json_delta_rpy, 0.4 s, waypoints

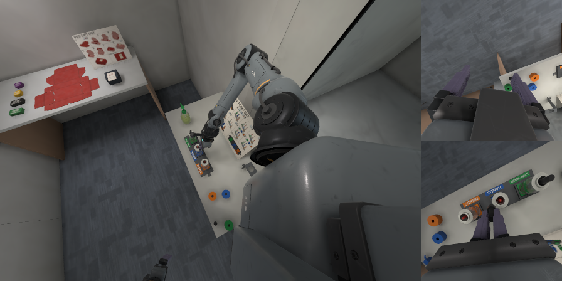R 289 -386 205, 29 11 -95, 36 -93 0, 13. L 315 235 314, 0 0 -100, 0 -100 0, 94. Base. Head -80 66. Camera 170 -58 1072, 7 -40 -91, -98 -18 0

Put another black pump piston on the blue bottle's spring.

{"right": {"position": {"x": -0.3, "y": -1.0, "z": -2.9}, "rotation": {"roll": -0.1, "pitch": 0.0, "yaw": 0.0}, "grip": 0.10}, "left": {"position": {"x": 0.0, "y": -0.1, "z": 0.0}}, "head": {"pan": 0.1, "tilt": 0.0}}
